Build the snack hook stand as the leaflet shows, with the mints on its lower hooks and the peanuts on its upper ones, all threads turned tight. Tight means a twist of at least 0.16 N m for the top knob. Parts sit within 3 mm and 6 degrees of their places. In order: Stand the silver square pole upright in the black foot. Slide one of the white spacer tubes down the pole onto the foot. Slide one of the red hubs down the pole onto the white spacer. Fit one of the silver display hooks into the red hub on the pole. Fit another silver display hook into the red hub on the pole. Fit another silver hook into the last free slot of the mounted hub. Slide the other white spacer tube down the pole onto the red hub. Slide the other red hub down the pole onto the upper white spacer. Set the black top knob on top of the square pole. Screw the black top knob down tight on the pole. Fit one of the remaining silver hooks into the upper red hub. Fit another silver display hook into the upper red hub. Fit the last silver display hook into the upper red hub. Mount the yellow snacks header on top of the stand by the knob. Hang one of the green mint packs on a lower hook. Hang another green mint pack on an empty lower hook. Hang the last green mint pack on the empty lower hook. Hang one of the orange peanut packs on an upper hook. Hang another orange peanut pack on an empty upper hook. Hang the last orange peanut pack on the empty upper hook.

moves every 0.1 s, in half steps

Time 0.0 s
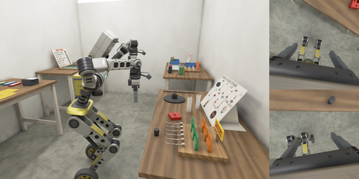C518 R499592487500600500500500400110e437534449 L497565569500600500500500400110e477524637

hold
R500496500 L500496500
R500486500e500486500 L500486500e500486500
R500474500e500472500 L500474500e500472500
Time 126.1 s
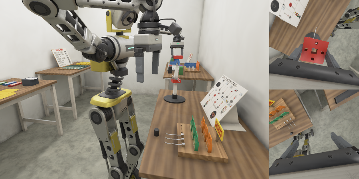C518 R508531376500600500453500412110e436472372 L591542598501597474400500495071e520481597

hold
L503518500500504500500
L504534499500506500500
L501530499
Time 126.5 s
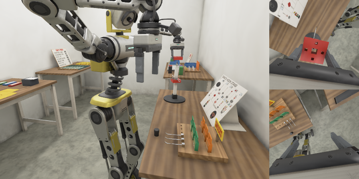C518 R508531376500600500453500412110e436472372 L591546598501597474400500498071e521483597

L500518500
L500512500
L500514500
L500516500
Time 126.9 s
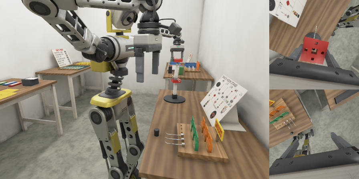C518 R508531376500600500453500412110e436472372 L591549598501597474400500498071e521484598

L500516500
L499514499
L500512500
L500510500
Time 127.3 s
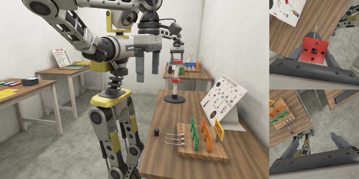C518 R508531376500600500453500412110e436472372 L591553598501597474400500498071e521485598

L500510500
Le503496497
hold
hold
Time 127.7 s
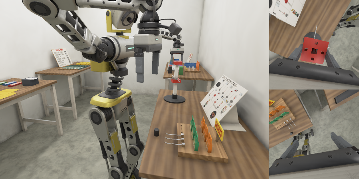C518 R508531376500600500453500412110e436472373 L591554598501597474400500498071e522485598

hold
hold
L500506500
L500514500500498500500
L500518500
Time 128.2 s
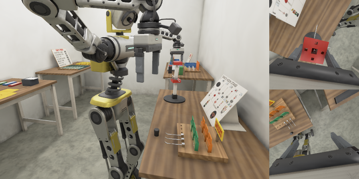C518 R508531376500600500453500412110e436472373 L591555598501597474400500498071e522485598

L500518500500498500500
L500514500
L500510500500498500500
hold
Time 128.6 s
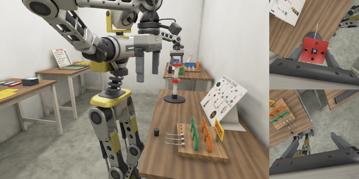C518 R508531376500600500453500412110e436472373 L591559598501597475400500496071e522486598

hold
hold
L500502500500500500521
hold
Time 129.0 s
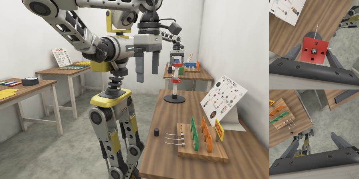C518 R508531376500600500453500412110e436472373 L591559598501597474400500496092e522486598

hold
hold
L499492501
L499478504
L499460510
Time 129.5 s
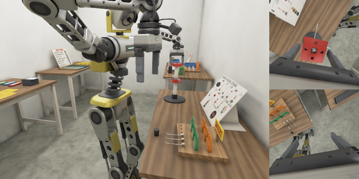C518 R508531376500600500453500412110e436472373 L591557599501597474400500496092e522486598

L499446516
L496448499500502500500
L490462468500504500500e484476493
L482484435499506501500e480472492
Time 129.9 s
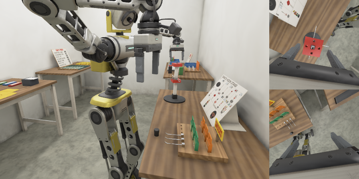C518 R508530376500600500453500412110e436472373 L590547597501597474400500497092e519482597

L478502411499506501500e477476492
L476518399497508500500e480484495
L476528399497508500500e486490497
L475534400497506500500e497492497
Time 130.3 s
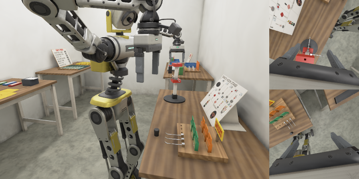C518 R508531376500600500453500412110e436472372 L585550577499596473400500503092e515478596

L475538403497506500500
L473544404
L472548406497504500500
L472548408497504500491
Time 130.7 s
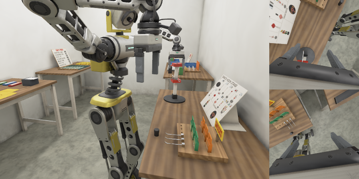C518 R508531376500600500453500412110e436472372 L579559556499596472400500506092e518478596

L470550410500504500500e540506494
L469552411500504500490e551508491
L468554413
L466554414500502500493
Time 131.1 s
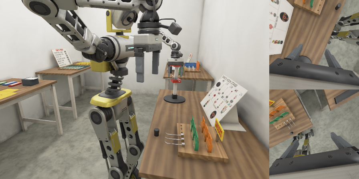C518 R508530376500600500453500412110e436472372 L572571536498596473400500509077e529481594

L463554414501502501500
L463552417503502500493
L464550423503504500500
L466546428503502500495
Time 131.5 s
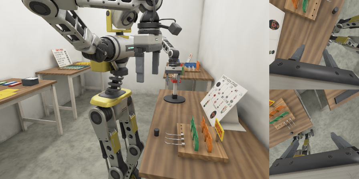C518 R508531376500600500453500412110e436472372 L564582518496597474401499512063e543500594

L471542438
L474538444503500497500e511662474
L471538438504502499500e513650452
L464544426506504500500e516648426
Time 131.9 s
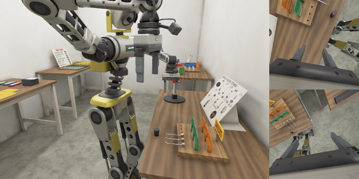C518 R508531376500600500453500412110e436472372 L557591505497597477401500512058e547536589

L458550417507504498500e517632408
L455550414507504498500e514608399
L454550416507504498500
L454550419510504498500
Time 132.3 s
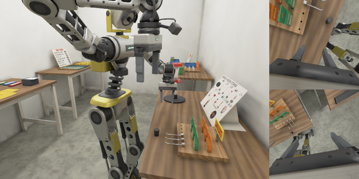C518 R508530376500600500453500412110e436472372 L548602487497598482401500515058e549561567

L454548419510504498500
L452548417510506498500
L451546419511506497500
L451546419514506497500
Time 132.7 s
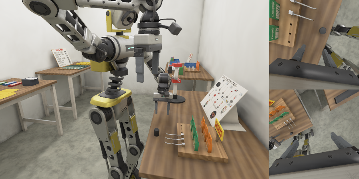C518 R508531376500600500453500412110e436472372 L538613469498600491402500519058e547574544

L455542426513508498500
L465532441510506498500
L475520462507504498500
L490508482
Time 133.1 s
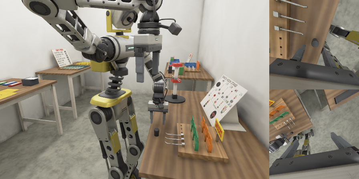C518 R508531376500600500453500412110e436472372 L530620456500600500403500523058e543577526

L497502494
hold
hold
hold
L500522503
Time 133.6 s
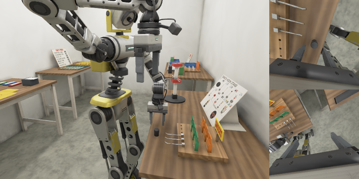C518 R508531376500600500453500412110e436472372 L529620455500600500403500523058e543577525

L499542504
L499548504
L499544501
L500536500
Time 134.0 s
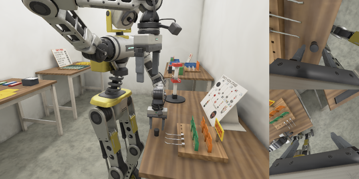C518 R508531376500600500453500412110e436472372 L529630456500600500403500523058e541578527

L500526500
L500516500
L500510500
hold
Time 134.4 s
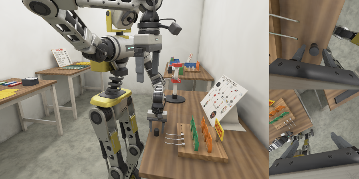C518 R508531376500600500453500412110e436472372 L529634456500600500403500523058e540579527

hold
L500500500500500500493
hold
L500500500500500500493
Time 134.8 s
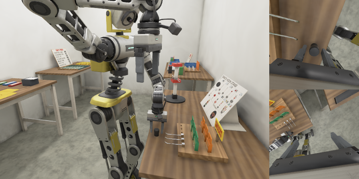C518 R508531376500600500453500412110e436472372 L529634456500600500403500523051e540579527

hold
L500500500500500500493
hold
L500500500500500500493
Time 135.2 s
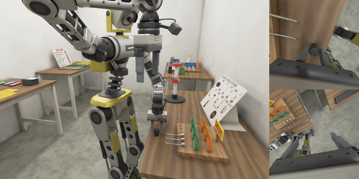C518 R508531376500600500453500412110e436472372 L529634456500600500403500523037e540579527

hold
L500500500500500500493
hold
L500500500500500500493
L500500500500500500504
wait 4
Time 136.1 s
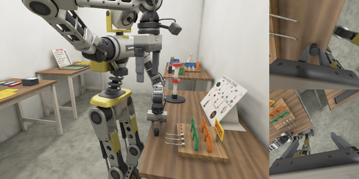C518 R508531376500600500453500412110e436472372 L529634456500600500403500523030e540579527

L500486500
L500470500
L503452503
L509444514500498500500
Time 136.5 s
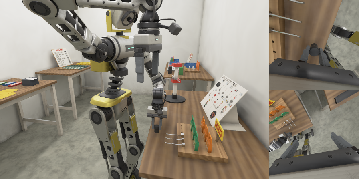C518 R508531376500600500453500412110e436472372 L529626457500600499403500523030e541578527

L522446544500494500500
L535456573501490501500
L542460588501488501500
L545460588501486499500
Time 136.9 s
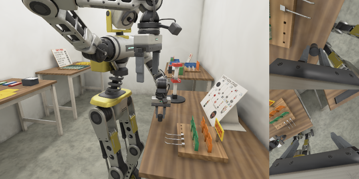C518 R508531376500600500453500412110e436472372 L537616472500600499401500515030e546575541

L544460587501486499500
L544458587503486500500
L545456586503484500500
L545456586503482500500
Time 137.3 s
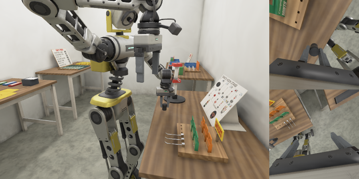C518 R508531376500600500453500412110e436472372 L547607491500600500400500504030e549567559

L544454584503484500500
L544452581503484500500
L544450581503482500500
L542448583503482500500
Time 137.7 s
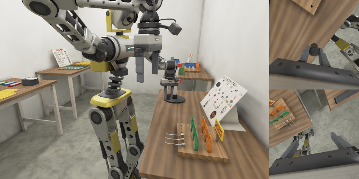C518 R508531376500600500453500412110e436472372 L557596509500600502400500490030e549551577

L541446581501482501500
L539446580501482501500
L536444577503482500500
L535444573503482500500
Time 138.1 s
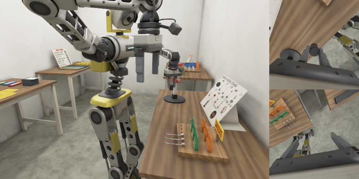C518 R508531376500600500453500412110e436472372 L565584526499600503403500477030e546523592

L534442572501482501500e468310516
L534440574500482500500e450328499
L534438577500482500500e436368497
L532436579500482500500e431406497
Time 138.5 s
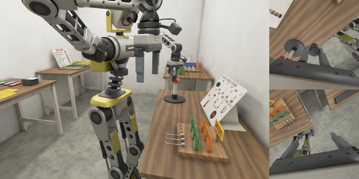C518 R508530376500600500453500412110e436472372 L572571542498600503407500464030e536488594

L531436580500482500500
L529438582500482500500
L528438583500482500500
L528440583501482499500
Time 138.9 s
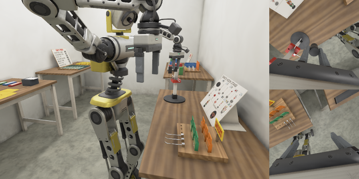C518 R508531376500600500453500412110e436472373 L579557560499600502412500452030e523477594

L528442583501482499500
L527444584500482500500
L528448586499482499500
L528452589499480499500
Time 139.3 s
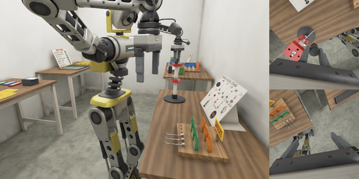C518 R508531376500600500453500412110e436472373 L585545579499600501420500440030e516475594

L528458592499480499500
L528466592499480499500e510502501
L524478576501484499500
L516488555501488499500
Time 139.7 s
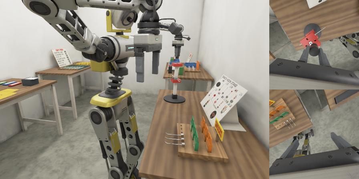C518 R508531376500600500453500412110e436472372 L590538597500600500429500430030e518476594

L509496528
L504498510
L501500501
hold
hold
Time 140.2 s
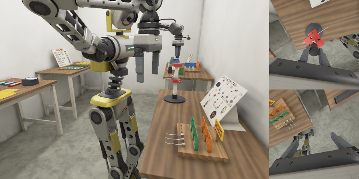C518 R508531376500600500453500412110e436472372 L591538599500600500430500429030e519477595

hold
L501518499
L501532499
L501530499
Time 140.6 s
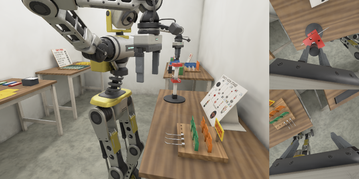C518 R508531376500600500453500412110e436472372 L591542599500600500430500429030e519478595

L500516500
L500510500
L500510500
L500508500
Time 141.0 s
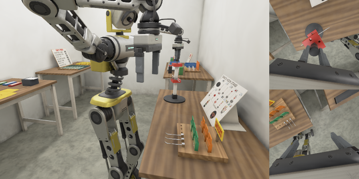C518 R508531376500600500453500412110e436472372 L591545599500600500430500429030e520479595

L500506500
hold
hold
hold
L500504500
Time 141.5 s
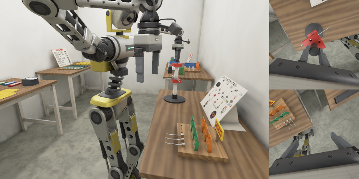C518 R508531376500600500453500412110e436472372 L591546599500600500430500429030e520479596

L500510500
L499510499
L497508500
hold
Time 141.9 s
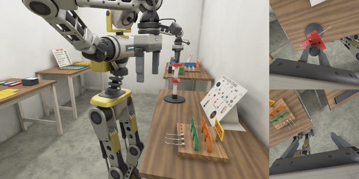C518 R508531376500600500453500412110e436472372 L591548599500600500430500429030e520479596

L500502500
hold
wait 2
L500502500500506500500
L500502500500544500500
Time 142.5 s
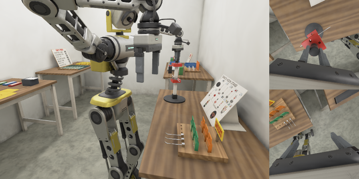C518 R508531376500600500453500412110e436472372 L591548599500600500426500433030e520479596

L500502500500586500500e499516507
L501502501500606500500
L500502500500610500500
L500502500501610499500
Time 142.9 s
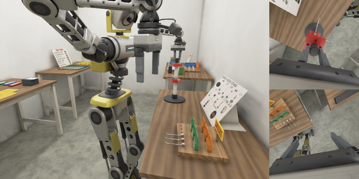C518 R508531376500600500453500412110e436472373 L591548599500600500400500504030e519484598

L500502500501610499500
L501502501500610500500e500514506
L501502501500610500500
L500502500501610499500
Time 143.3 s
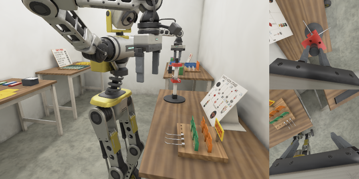C518 R508531376500600500453500412110e436472373 L591548599500600500435500576030e519487599

L500502500500602497500
L501502499500564500500
hold
hold
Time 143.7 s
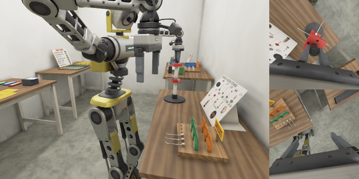C518 R508531376500600500453500412110e436472373 L591548599500600501469499595030e519490600

L500502500499500499500
hold
hold
L500502500500498500516
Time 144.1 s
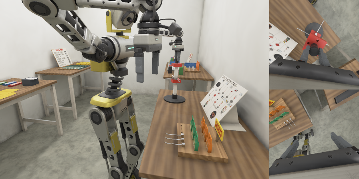C518 R508531376500600500453500412110e436472373 L591548599500600500469500595033e519490600

hold
hold
L500498500499500499500
hold
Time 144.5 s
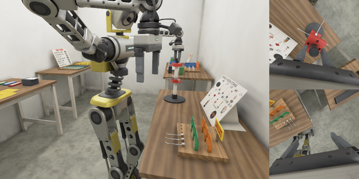C518 R508531376500600500453500412110e436472373 L591548599500600500469500595046e519490600

hold
L500498500500492500500
L500498500500456500500
L500500500500416500500
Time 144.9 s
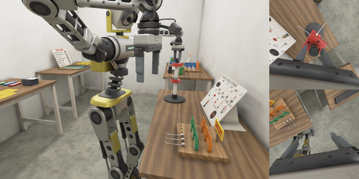C518 R508531376500600500453500412110e436472373 L591548599500600500449500586046e519489600

L500500500500398500500
L500500500500396500500e503478491
L500500500500394500500
L500500500500394500500
